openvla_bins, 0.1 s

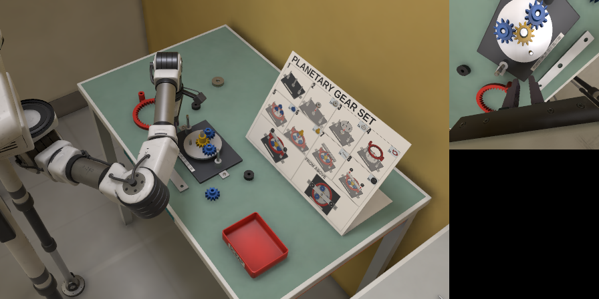R -145 -69 1368, -1 65 76, -9 76 -65, 20. Base. Camera 1932, 0 -65 -76

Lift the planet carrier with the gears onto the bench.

138 134 124 129 120 121 46 128 128 128
